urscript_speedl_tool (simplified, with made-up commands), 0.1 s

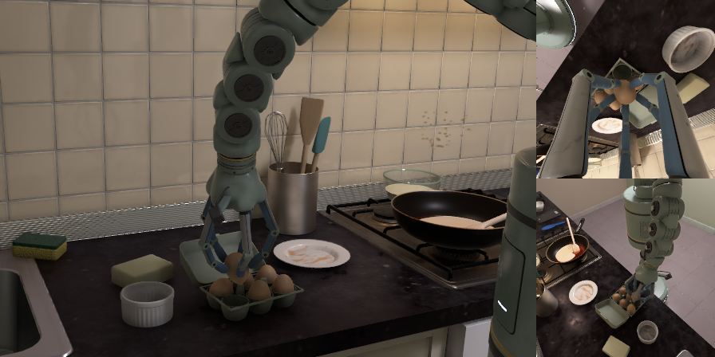R -39 438 1076, 0 95 32, -34 -30 89, 38, tips 0 -24 191, 21 -7 191, 14 20 192, -16 21 192, -23 -8 191. Camera 541, 1 26 97, 100 -4 0

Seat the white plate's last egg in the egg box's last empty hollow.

speedl(in_tool([-0.003, -0.001, 0.006, 0.00, 0.00, 0.00]), a=5)
rq_move(223)
set_thumb([0.000, 0.000, 0.000])
set_index([0.000, 0.000, 0.000])
set_middle([0.000, 0.000, 0.000])
set_ring([0.000, 0.000, 0.000])
set_little([0.000, 0.000, 0.000])
